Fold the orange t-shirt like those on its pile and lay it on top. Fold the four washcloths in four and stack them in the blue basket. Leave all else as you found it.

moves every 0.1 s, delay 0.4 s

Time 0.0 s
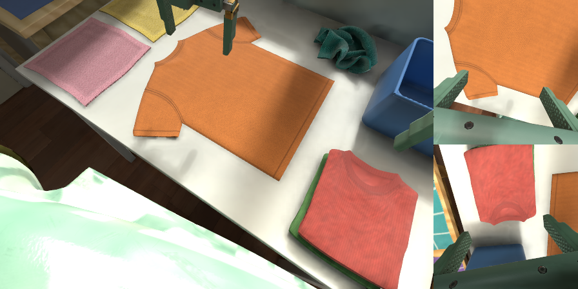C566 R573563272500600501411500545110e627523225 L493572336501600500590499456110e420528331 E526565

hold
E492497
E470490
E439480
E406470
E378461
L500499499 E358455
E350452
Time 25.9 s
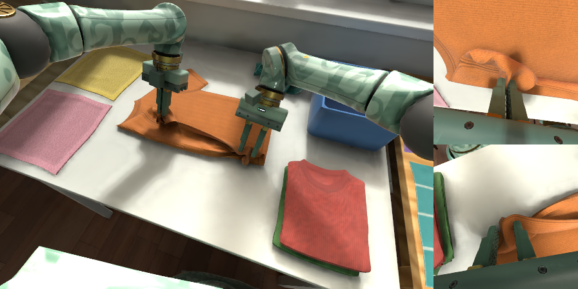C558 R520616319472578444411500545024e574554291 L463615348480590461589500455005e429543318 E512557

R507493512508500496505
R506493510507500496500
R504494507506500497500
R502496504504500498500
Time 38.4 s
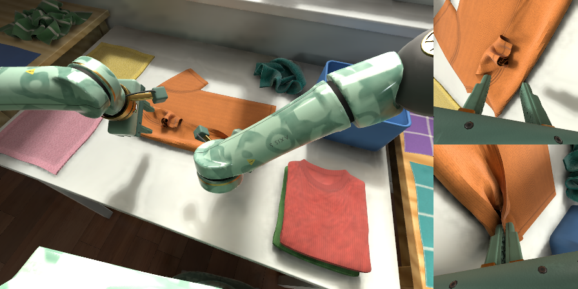C558 R520620322534574558538433564003e559537295 L459607335514588545492546412046e382546292 E512557

L500501498504505501500
hold
L500500499501501500500
hold
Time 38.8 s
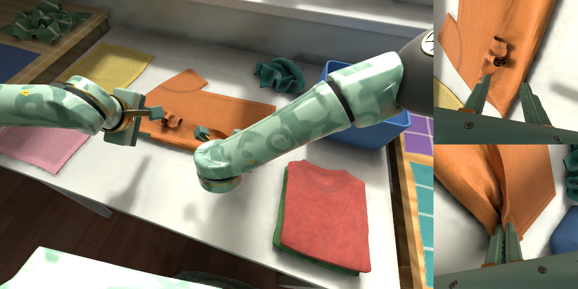C558 R520620322534574558538433564003e559537295 L458608334517584552478555419046e380547289 E512557

hold
L498500501500502500500
L497500501501504500500
L496499501501505499500
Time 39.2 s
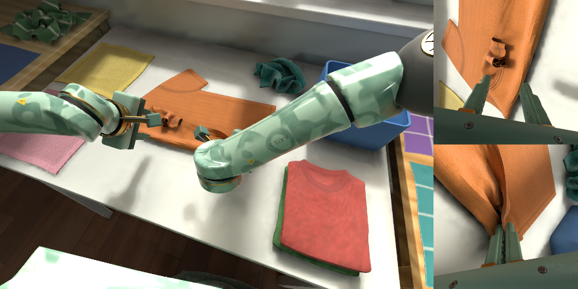C558 R520620322534574558538433564003e559537295 L458608333519582554474557422046e379548287 E512557

L496500501501506499500
L496500501501507499500
L495501501501507499500
L496500502501508499500
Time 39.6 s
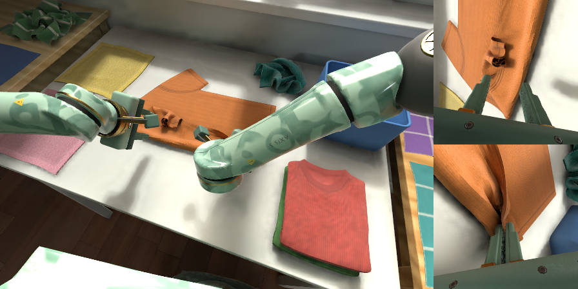C558 R520620322534574558538433564003e559537295 L458609334520582554471558424046e378547286 E512557

L497500503501508499500
L498501503501509499500
L497502503502509499500
L498502504502510498500
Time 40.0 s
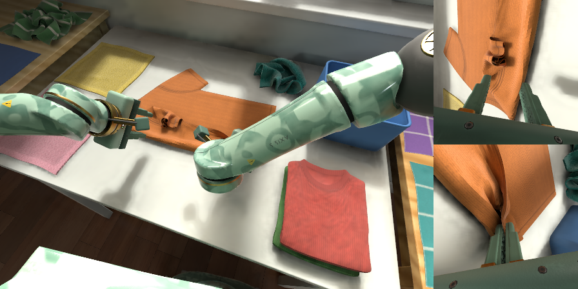C558 R520620322534574558538433564003e559537295 L456609334527580553465559428046e375546282 E512557

L499502504501510498500
L500502505501510499500
L500502505502510499500
L500503506502510499500
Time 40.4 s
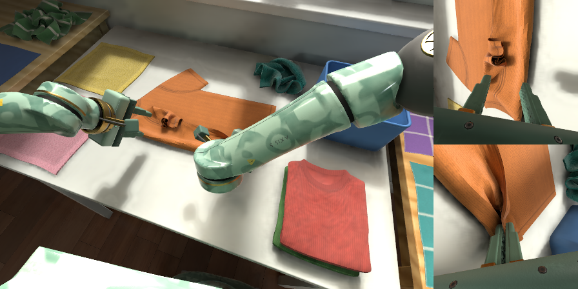C558 R520620322534574558538433564003e559537295 L455610336534579551457561434046e372545278 E512557

L501504506502510499500
L501504506501510499500
L501505506501510498500
L503507507501508498500
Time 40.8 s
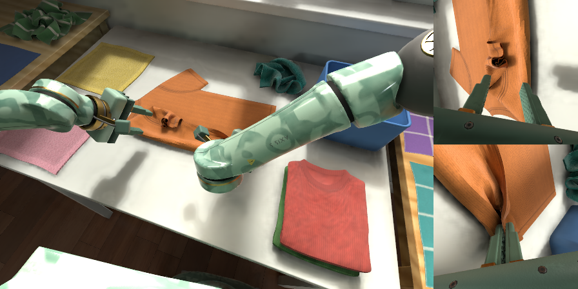C558 R520620322534574558538433564003e559537295 L454611338543577547449564443046e371544277 E512557

L504509508501506499500
L507510510
L511510512
L514506512
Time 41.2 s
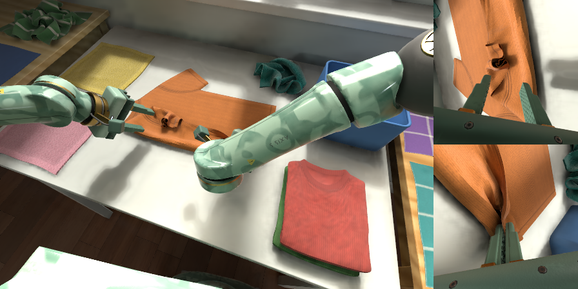C558 R520620322534574558538433564003e559537295 L455613341551575542442566452046e372544278 E512557

L514502512e511501516
L514499511
L515499510
L515499508
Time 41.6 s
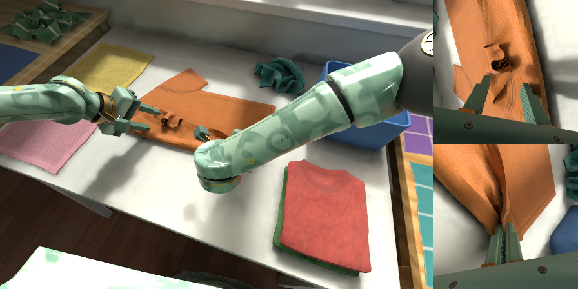C558 R520620322534574558538433564003e559537295 L458617345554574539440567456046e375547283 E512557

L512499507
L507499504
hold
hold
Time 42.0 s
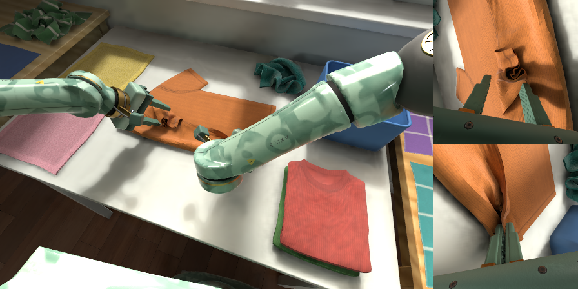C558 R520620322534574558538433564003e559537295 L464618350554574539440567456046e380547289 E512557

hold
hold
hold
L497502497
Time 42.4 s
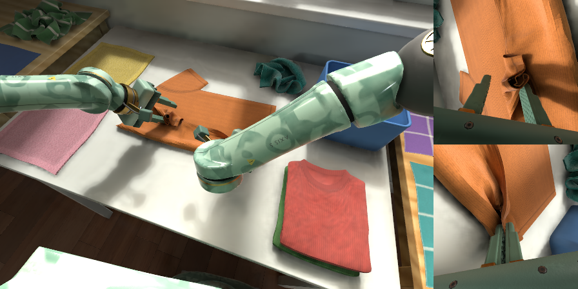C558 R520620322534574558538433564003e559537295 L467617352554574539440567456046e383548292 E512557

L495504495
L495504496
L497503498
L500502500
L503502501
L506502504
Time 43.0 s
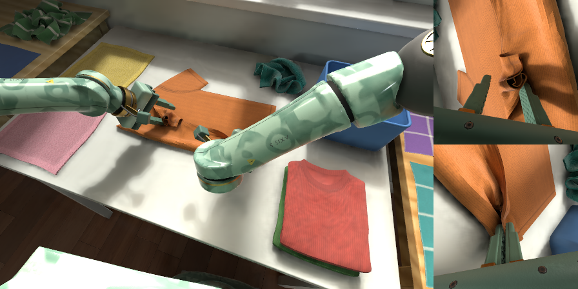C558 R520620322534574558538433564003e559537295 L466619351554574540440567456045e382549291 E512557

L510501506
L511501508
L511501508
L508501505
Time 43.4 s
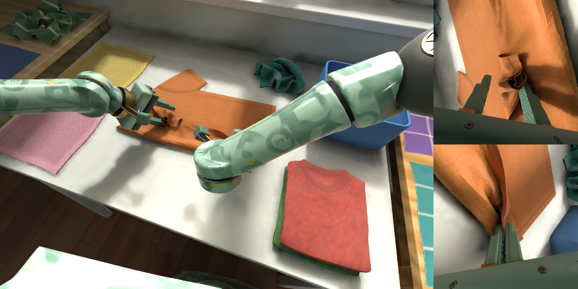C558 R520620322534574558538433564003e559537295 L466619351554574540440567456045e382549291 E512557

hold
hold
hold
L501499500
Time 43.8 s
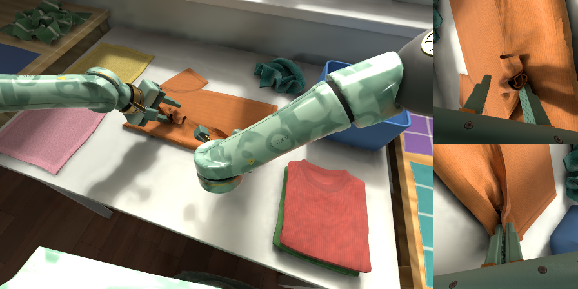C558 R520620322534574558538433564003e559537295 L470619354554575539440567456045e385549294 E512557

L502497499500500500493
L502498499
L501500499501500500493
L500501498
L500501498500500500492
L500501499
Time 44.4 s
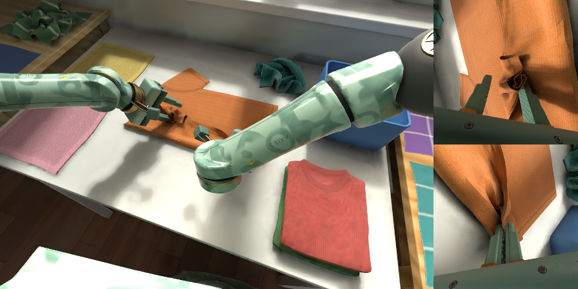C558 R520620322534574558538433564003e559537295 L471618354554575539440567456038e386549295 E512557

L500502499500500500492
L499502499
L499501498500500500493
L500501498500500500493
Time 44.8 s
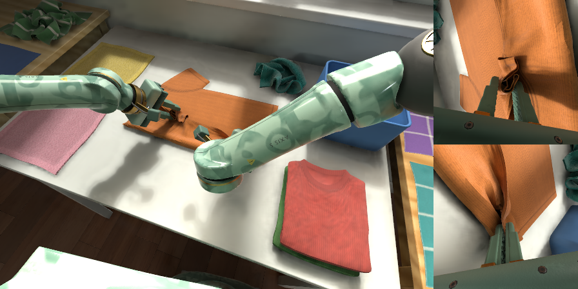C558 R520620322534574558538433564003e559537295 L471619354554574540440567456023e385550295 E512557

L500502498500500500495
hold
L500501499
L500501499
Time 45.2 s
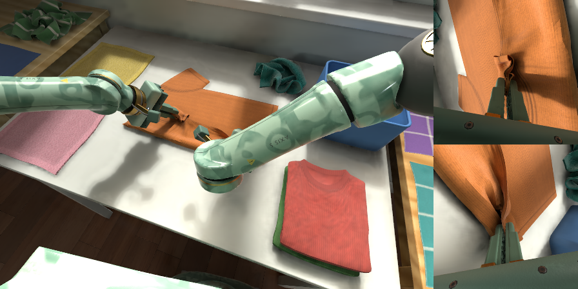C558 R520620322534574558538433564003e559537295 L471620353554574540440567456006e385550295 E512557

hold
hold
hold
R501497499499500500500 L499494499499499501500
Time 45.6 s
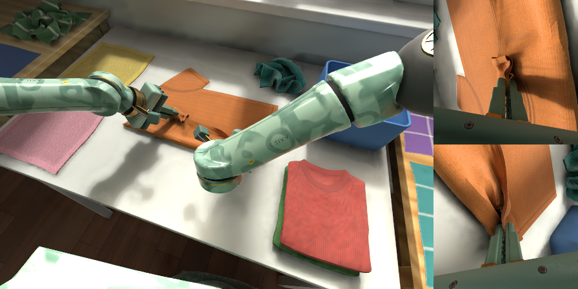C558 R520620322534574558538433564003e559537295 L471621353554574540440567456004e385551294 E512557

R501494499498499501500 L499489499497498503500
R501491499497498502500 L498486498496497505500
R501491498496498502500 L498484496496496505500
R501491497496498502500 L496484495495496505500
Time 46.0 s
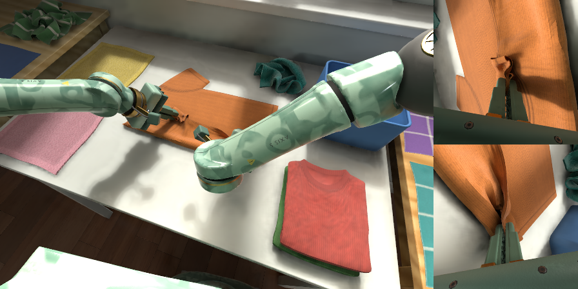C558 R520620322534574558538433564003e559537295 L471621353554575540440567456004e385551294 E512557

R500491496496498502500 L495483493494495506500
R500491495495498503500 L495483491494495507500
R501491495495497503500 L495483490494495507500
R501492494495497503500 L494485488494495507500
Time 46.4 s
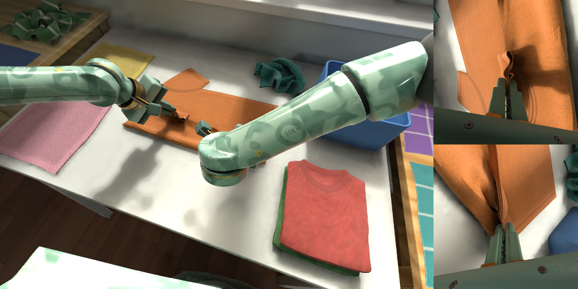C558 R521617322531578555537437568003e563534295 L470615352547580538438560449004e385547295 E512557

R500493493495497503500 L492485487494494507500
R499494492494497503500 L491486484494494507500
R500495491494497502500 L490487481493493506500
R500497490496496502500 L489489477493493505500
